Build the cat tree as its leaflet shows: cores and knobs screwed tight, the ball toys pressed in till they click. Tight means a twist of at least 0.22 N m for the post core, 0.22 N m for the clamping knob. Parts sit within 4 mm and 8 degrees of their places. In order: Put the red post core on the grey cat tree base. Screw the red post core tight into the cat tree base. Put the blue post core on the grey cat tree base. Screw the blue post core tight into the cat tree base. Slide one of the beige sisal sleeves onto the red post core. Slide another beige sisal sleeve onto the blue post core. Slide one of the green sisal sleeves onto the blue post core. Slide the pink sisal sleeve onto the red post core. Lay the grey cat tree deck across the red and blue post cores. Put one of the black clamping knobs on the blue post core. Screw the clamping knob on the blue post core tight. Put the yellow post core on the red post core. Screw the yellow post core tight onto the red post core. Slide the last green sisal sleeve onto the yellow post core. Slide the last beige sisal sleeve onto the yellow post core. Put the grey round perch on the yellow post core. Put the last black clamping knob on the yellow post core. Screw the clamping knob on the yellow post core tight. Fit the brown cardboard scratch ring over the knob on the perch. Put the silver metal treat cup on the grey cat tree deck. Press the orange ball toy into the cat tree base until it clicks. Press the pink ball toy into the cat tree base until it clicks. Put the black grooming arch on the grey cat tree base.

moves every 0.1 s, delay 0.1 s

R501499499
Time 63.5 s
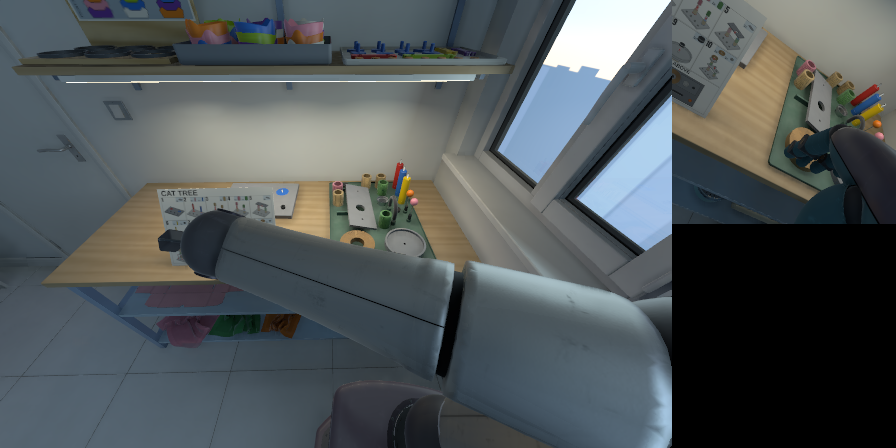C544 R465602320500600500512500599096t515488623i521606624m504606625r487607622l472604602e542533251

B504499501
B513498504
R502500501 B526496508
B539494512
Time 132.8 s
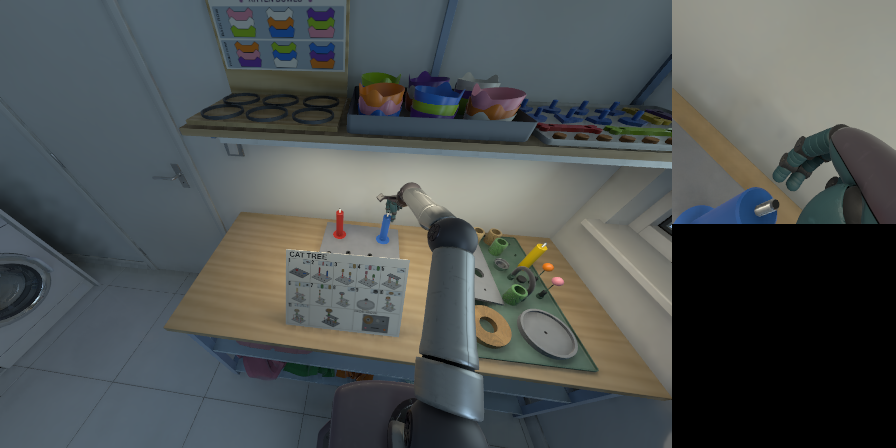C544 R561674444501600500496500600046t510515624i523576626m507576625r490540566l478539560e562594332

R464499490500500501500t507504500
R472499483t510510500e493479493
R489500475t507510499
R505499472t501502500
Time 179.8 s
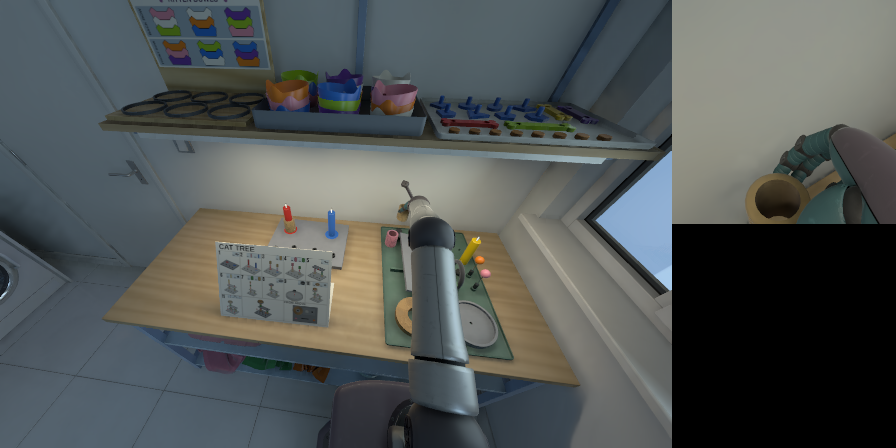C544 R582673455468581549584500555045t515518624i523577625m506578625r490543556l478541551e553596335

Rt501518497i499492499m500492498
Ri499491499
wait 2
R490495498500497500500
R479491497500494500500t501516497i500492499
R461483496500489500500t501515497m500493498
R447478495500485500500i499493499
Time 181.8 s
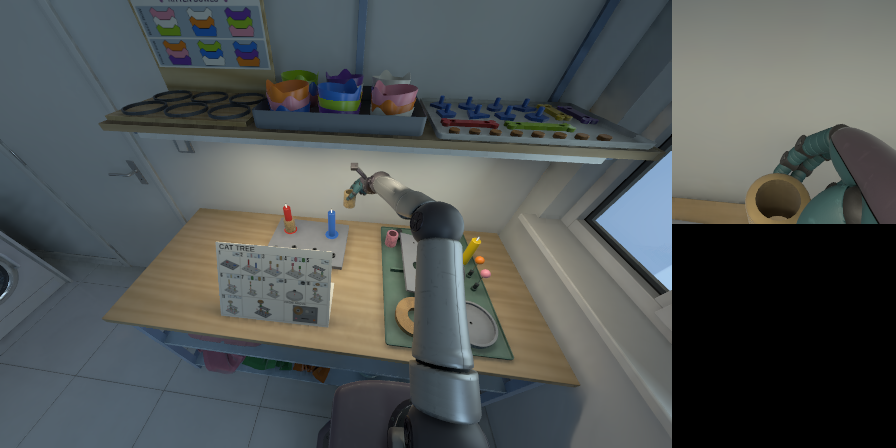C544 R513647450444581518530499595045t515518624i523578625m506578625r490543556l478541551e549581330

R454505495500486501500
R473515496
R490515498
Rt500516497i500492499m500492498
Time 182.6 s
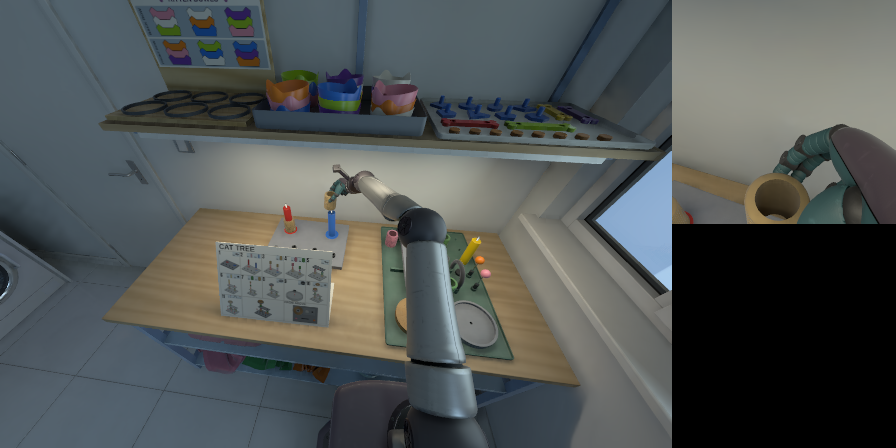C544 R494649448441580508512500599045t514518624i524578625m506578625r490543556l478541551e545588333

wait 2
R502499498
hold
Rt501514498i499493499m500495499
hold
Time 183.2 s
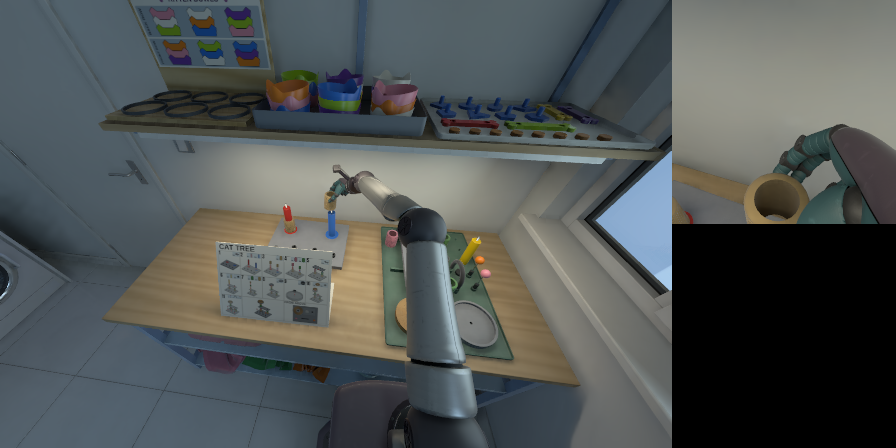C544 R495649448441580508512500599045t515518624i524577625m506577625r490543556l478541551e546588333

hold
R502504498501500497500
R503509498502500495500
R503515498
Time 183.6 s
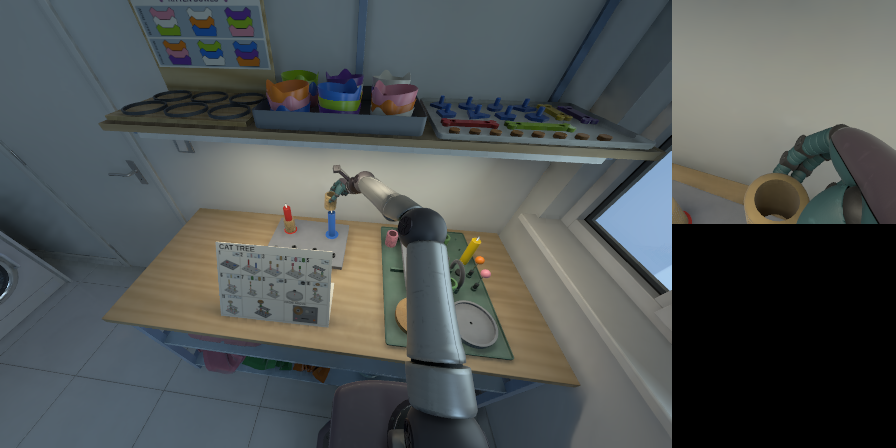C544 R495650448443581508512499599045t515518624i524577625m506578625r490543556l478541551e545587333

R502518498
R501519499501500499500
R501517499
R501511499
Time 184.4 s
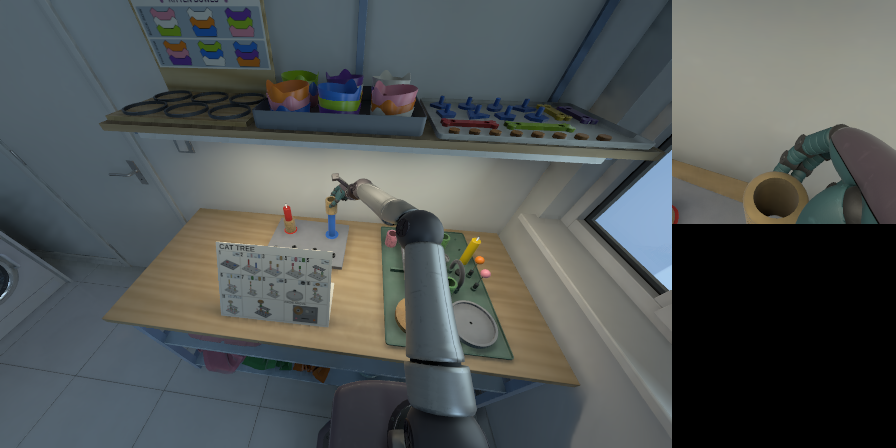C544 R495657449444583510512496599045t517518624i524578625m507578625r490543556l478541551e545590334

Rt499516497
R501503497t498517497i499489499m500492499
R501501497
R501498497m500492498
R501496498t498516497
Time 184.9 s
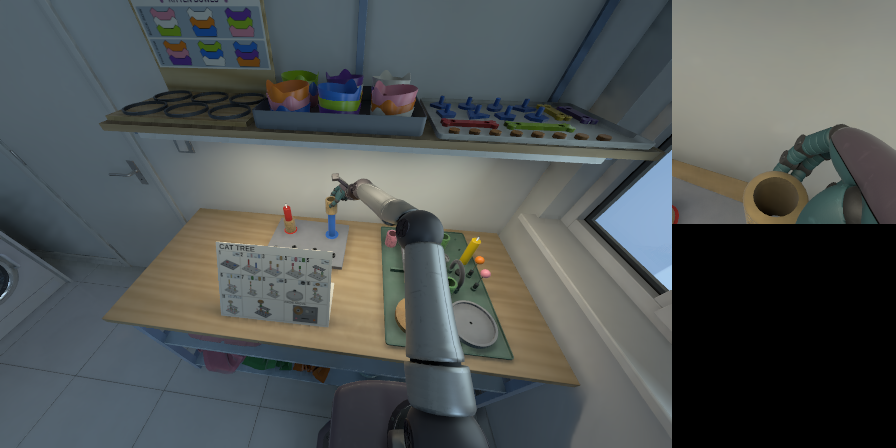C544 R495657449444583510512497599044t517519624i524578626m507578625r490543556l478541551e545590334

R501494498t498515497i498491499m500493498
R501494498t499514498i499492499
Rt500512498i499493499m500494499
Rm500494499
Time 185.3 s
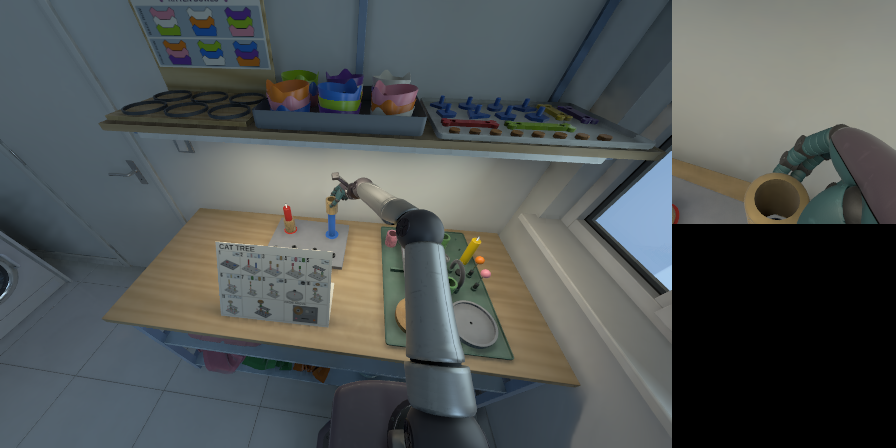C544 R496656448445583509512497599044t514518624i524577626m507578625r490543556l478541551e545589333

Rt502511498i499494499m500495499
hold
hold
R500499499t502514498i499493499m500494499
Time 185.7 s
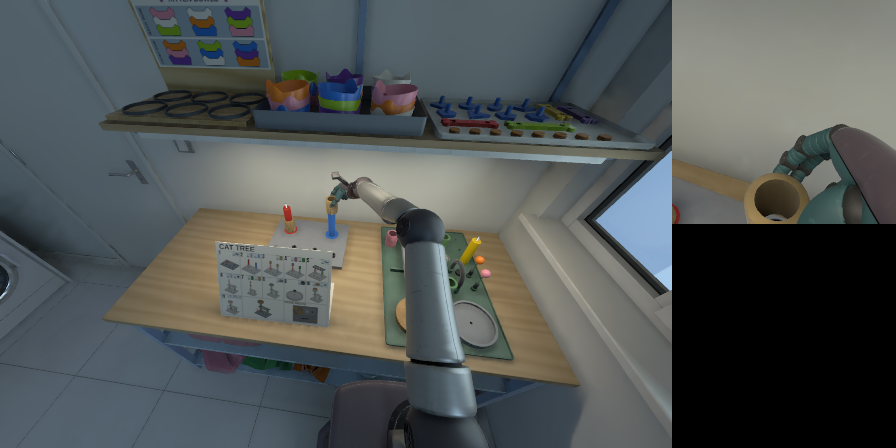C544 R496655448445583509512497599045t514518624i524578625m507578625r490543556l478541551e545589333

R500499499499500500500t502516497i499492499m500493498
R499500500t502517497
R500500500498500500500
Rt502516497
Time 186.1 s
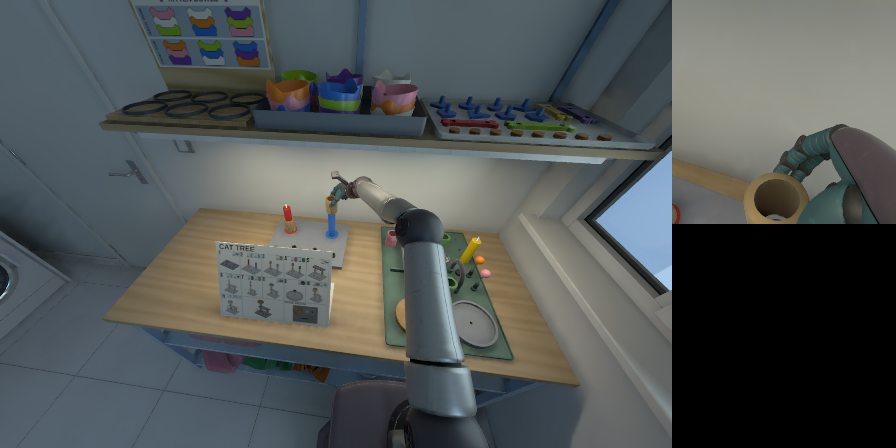C544 R495655448445583509512498599045t515518624i524578625m507578624r490543556l478541551e544589334

R501501499
R501504499
R501508498
R501507498
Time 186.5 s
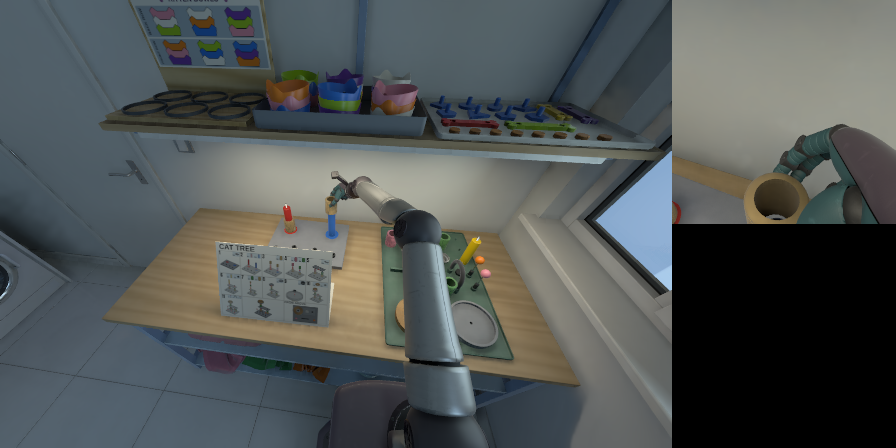C544 R495657449445583508512499599045t516518624i524578625m507578624r490543556l478541551e544591334

hold
hold
hold
R501506498
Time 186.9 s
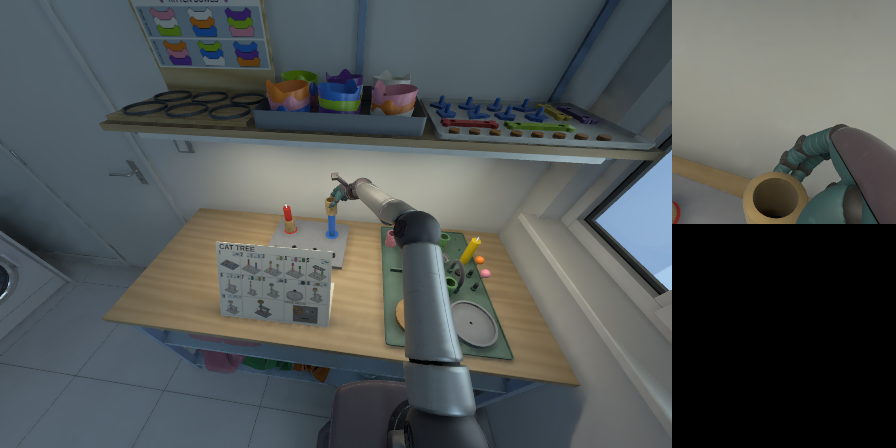C544 R495658448445583508512499599045t516518624i524578626m507578624r490543556l478541551e544591334

R501504499t500518497i499491499m499492499
R501504498t500519496i499490498
Rt500521496i499489498m500491498
hold
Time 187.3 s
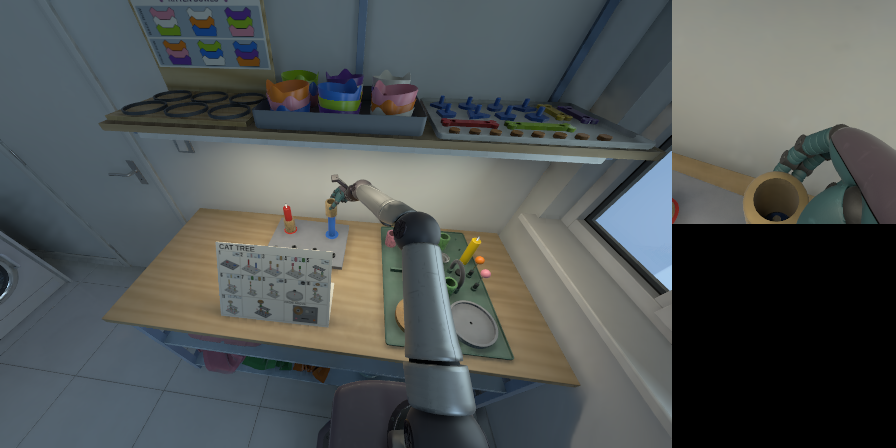C544 R495660448445583508512499599047t515517624i524579625m506579625r490543556l478541551e544592335

Rt502524495i499487498m500489497
Rt502525494
hold
R501500499i498486498
R501507499
R501517499t503526494m500488497
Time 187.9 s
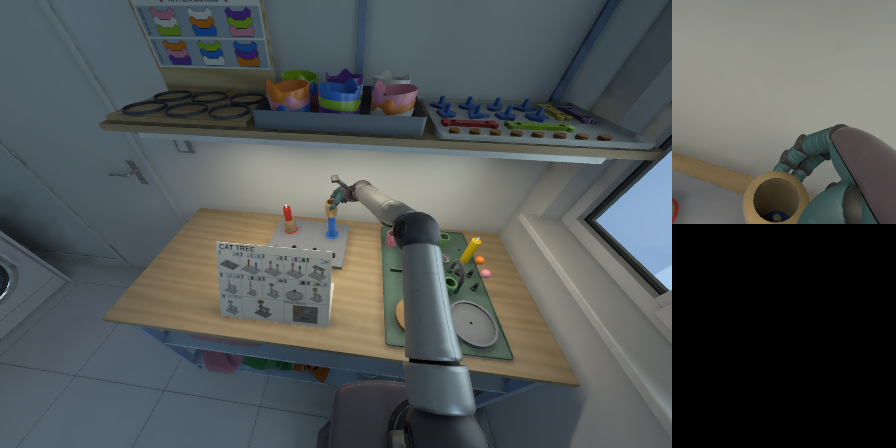C544 R495660448445583508512499599048t515516624i524579625m506579625r490543556l478541551e544592335

R501530499
R501540499
R501547498
R501550498
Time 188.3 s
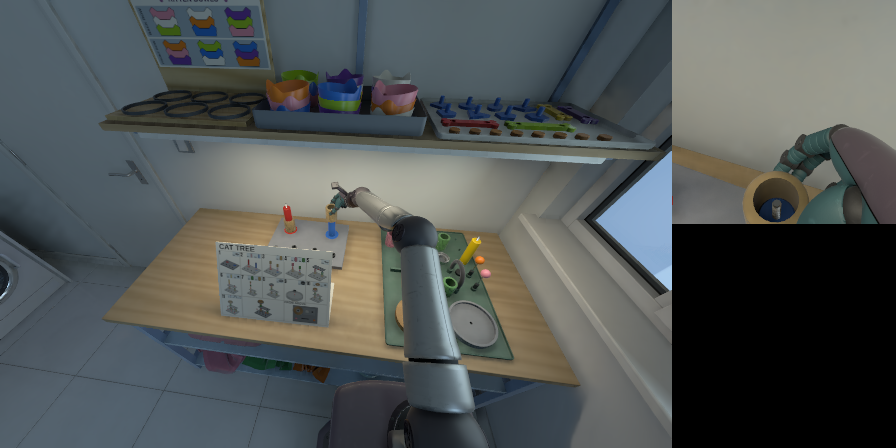C544 R495671449445583508512499599048t515516624i524579625m506579624r490543556l478541551e544599337

R501551498
R501549499
R501542499
R500533499
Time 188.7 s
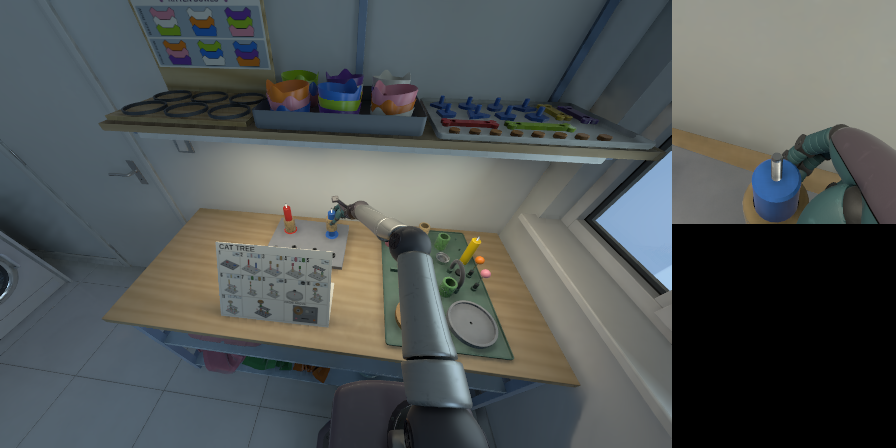C544 R495687448445583507512499599048t515516624i524579625m506579624r490543556l478541551e544609339

R501523499
R500517498t501520497i499490499m500492499
Rt500507500i500496500m500497500
Rt500499500i500501500m500501500
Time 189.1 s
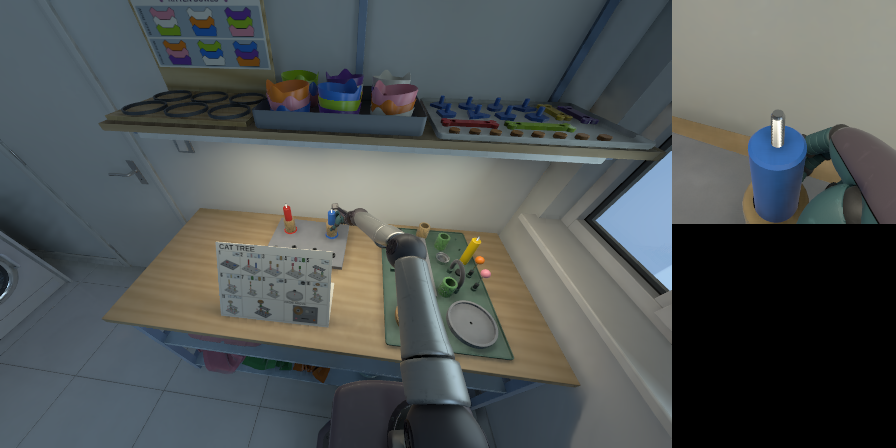C544 R495694448445583507512499599049t515516625i524579626m506579625r490543556l478541551e544615339

R501501499t500497500i500503500m500503500
Rt500496500i500505500m500505500
Rt500491499i500508499m500509500r500498504l500500503
Rt500493500i500505500m500506501r500499503l500499503
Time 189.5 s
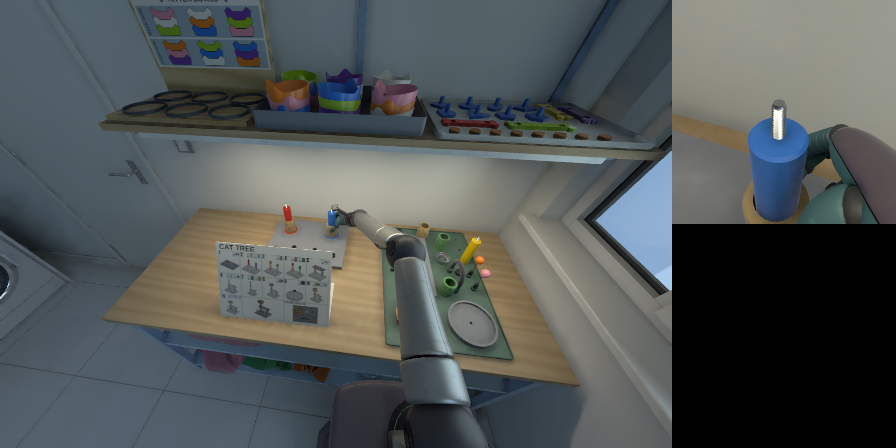C544 R495694448445583508512499599060t515510625i524585626m506585625r490543557l478541552e544615339

Rt500496500m500502500r500498507l501498506
Rm500499500r500500504
Rr500500504l500500503
Rr500500502l500500502
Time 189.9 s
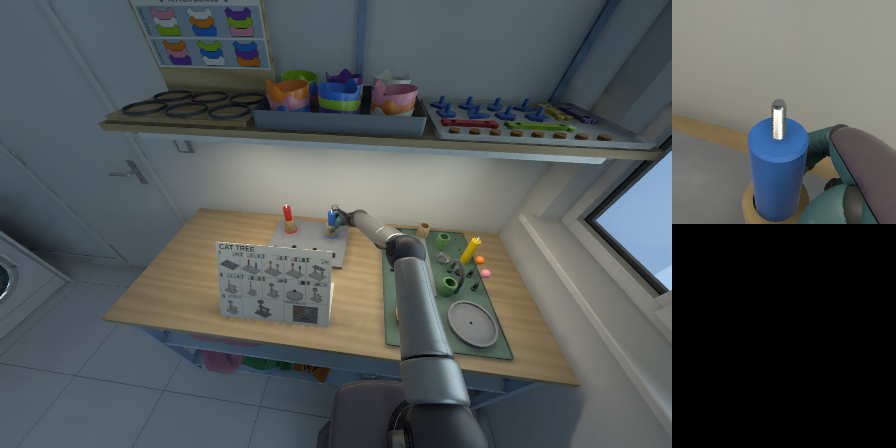C544 R495694448445583508512499599066t515506624i524587626m506587625r490541563l478540558e544615339

Rr500500502
hold
Rr500499501l501500501
Rr500499501
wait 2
R501488498
R503477498m500501500
R517468497500503500500
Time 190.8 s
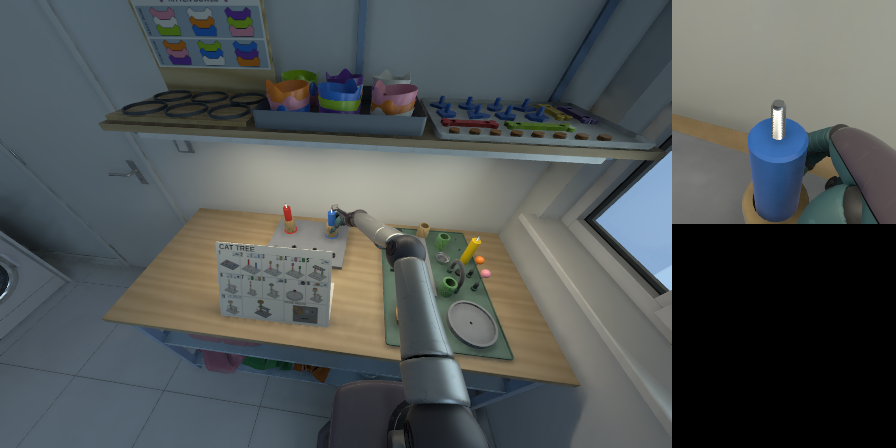C544 R495694448445583508512499599066t515506624i524587626m506587625r490540566l479539559e544615339

R535468494499506499500
R555475491498510498500
R570484489498512497500
R579491488497514496500
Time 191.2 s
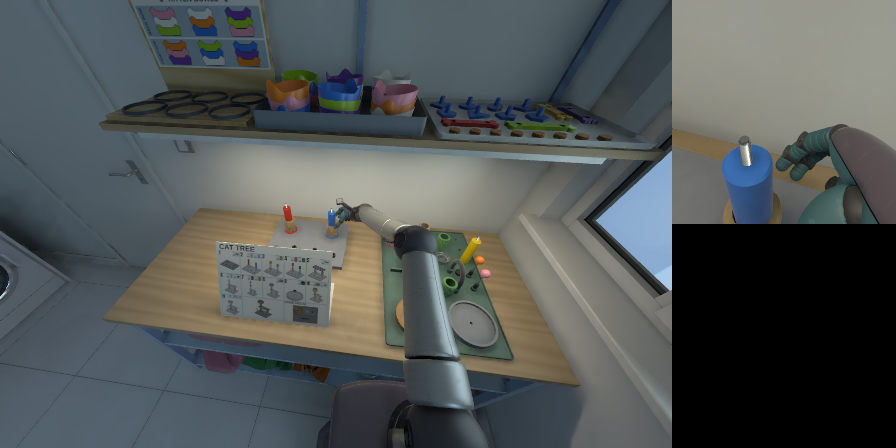C544 R506684447446584511519500598067t515506624i524587626m506588625r490540566l479539559e551601337

R583494488497515496500
R584495488497516496500
R584496488498516496500
R584496487498515496500
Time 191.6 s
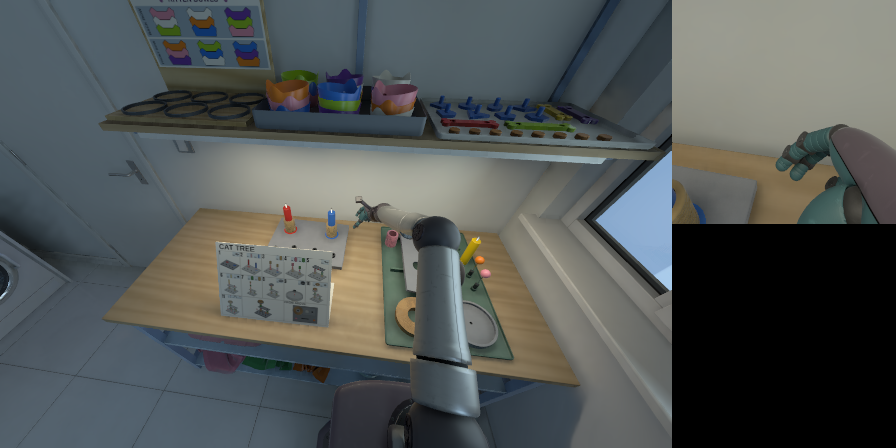C544 R531683444452586516535501594067t515506624i524587626m506588625r490540566l479539559e558592333

R584495488498515496500
R585495488497515496500
R584496488497516496500
R583496488497516496500
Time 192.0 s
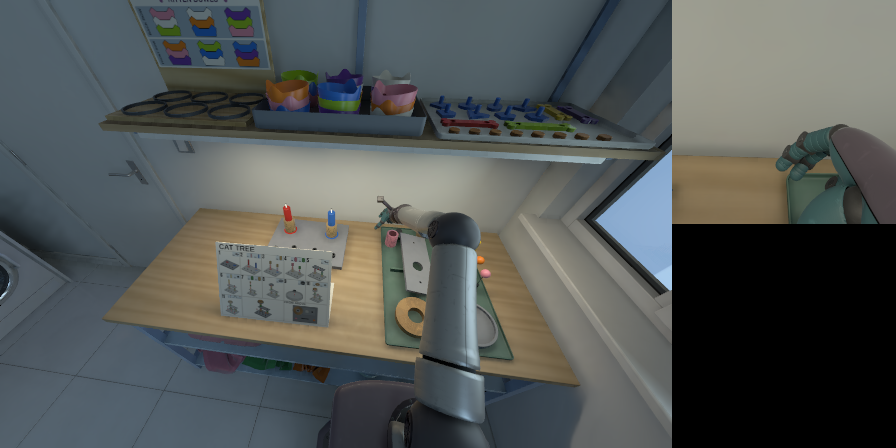C544 R557682441459588521549502587067t515506624i524587626m506588625r490540566l479539559e564588330

R583495488498516496500
R583495488498515496500
R583496488497515496500e518506496
R583496488497515496500e517510498
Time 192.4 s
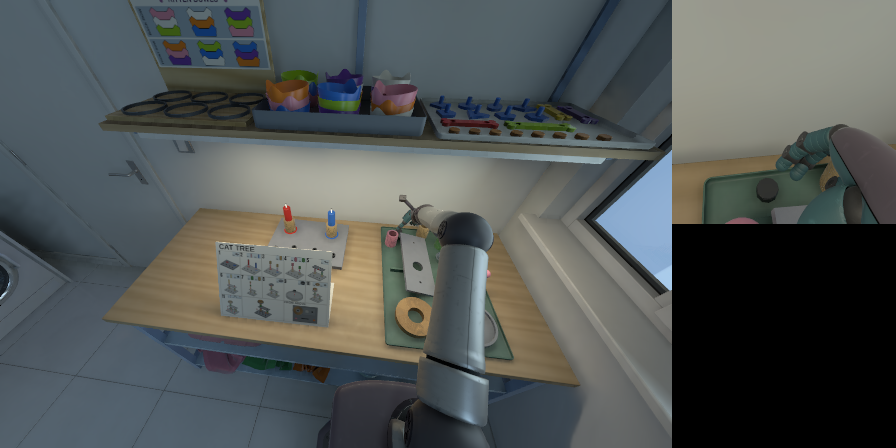C544 R584681438466591526564502577067t515506624i524587626m506588625r490540566l479539559e568588328

R583496488497516496500
R583496488498516496500
R581497488498516496500
R574506489498514497500
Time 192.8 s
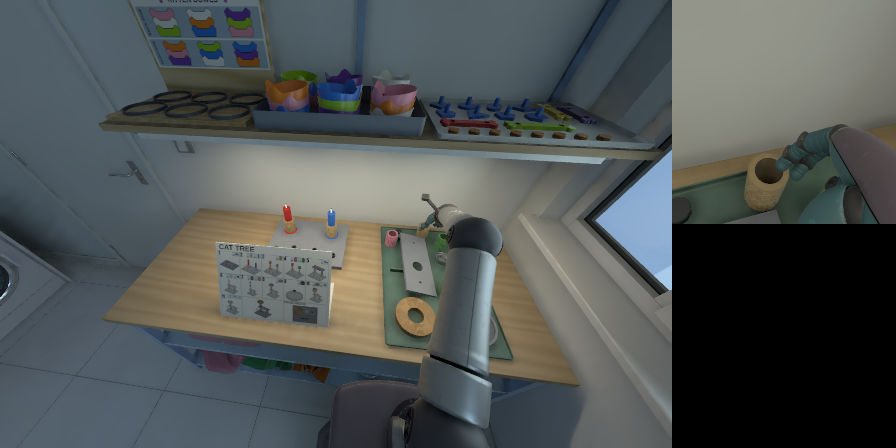C544 R610680434474593528576501565067t515506624i524587626m506588625r490540566l479539559e573592328

R563515491498512497500
R543524493499508498500
R524526496
R510519498500502499500
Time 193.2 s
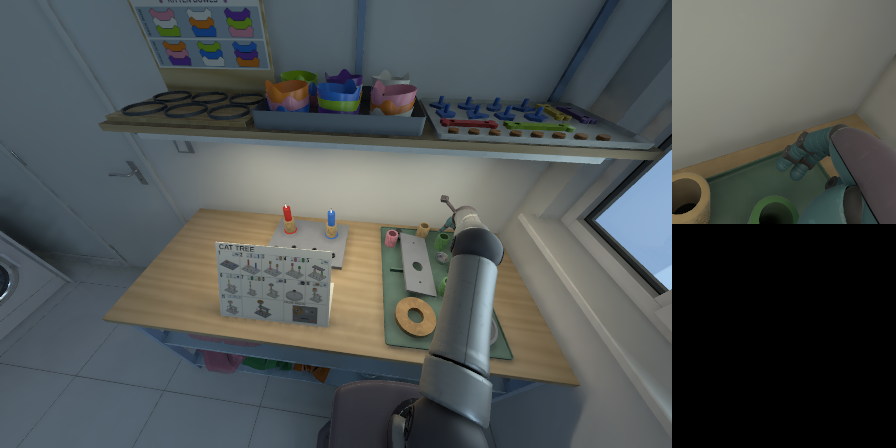C544 R629685432480594529583501556067t515506624i524587626m506588625r490540566l479539559e578602329

R503511499
hold
hold
hold
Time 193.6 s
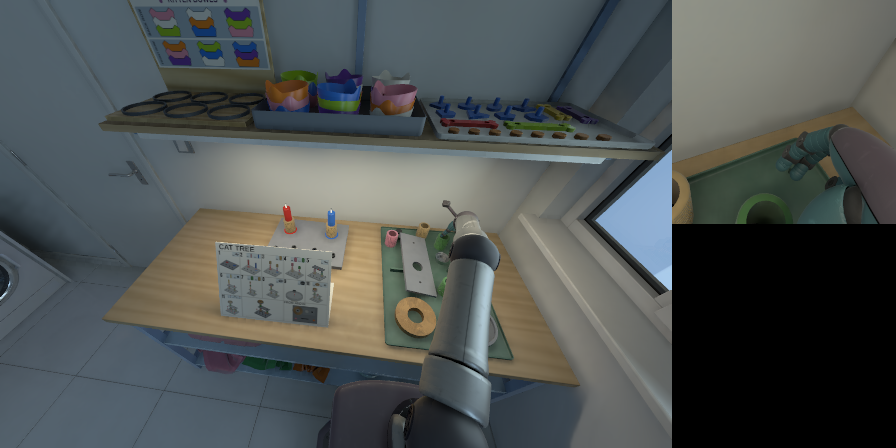C544 R630689432481594529584500555067t515506624i524587626m506588625r490540566l479539559e578605329

hold
hold
R498499499
hold
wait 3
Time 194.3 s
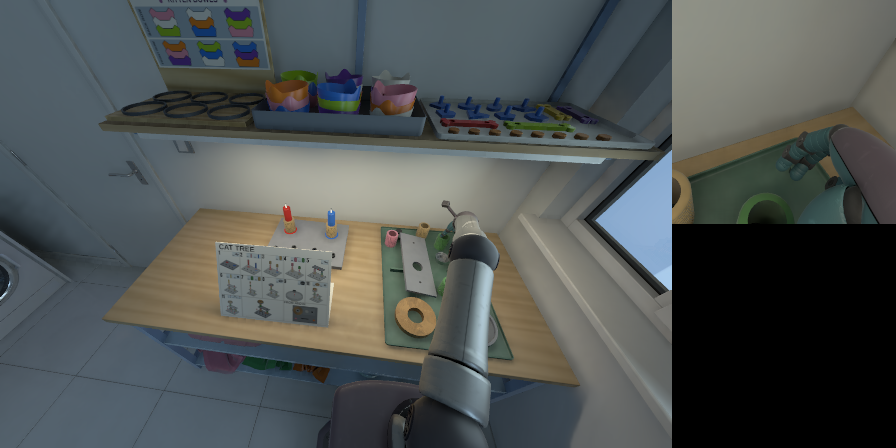C544 R630689432481594529584500555067t515506624i524587626m506588625r490540566l479539559e578604329

R498507499
R496516499
R496526499500501499500
R497530499
R499527499
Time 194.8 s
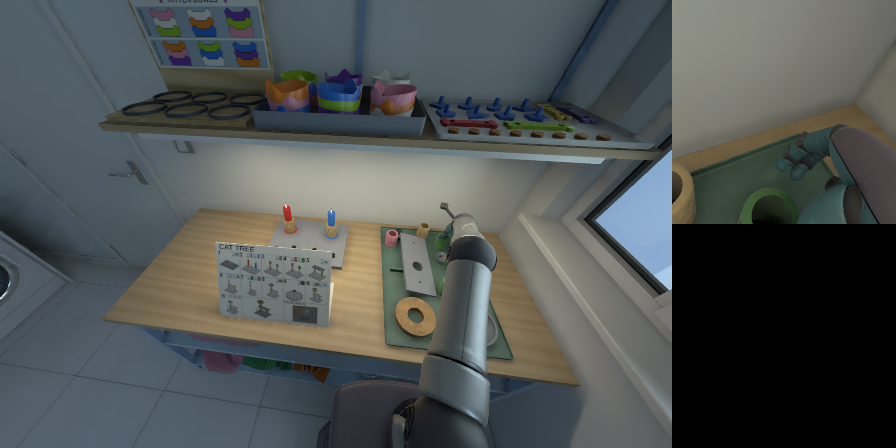C544 R629694432481594529584500555067t515506624i524587626m506588625r490540566l479539559e577609330

R500521498500500500500
R500512498
R500506498
hold
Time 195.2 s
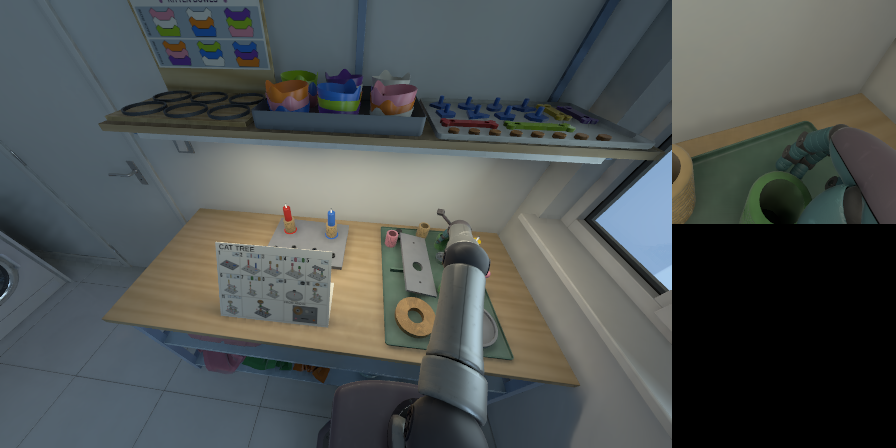C544 R629701432482594529584500554067t515506624i524587626m506588625r490540566l479539559e577613331

Rt500506500i500495500m500494500
Rt500512500i500489500m500488500
Ri500489500
Rt501507499i499497499m500497499
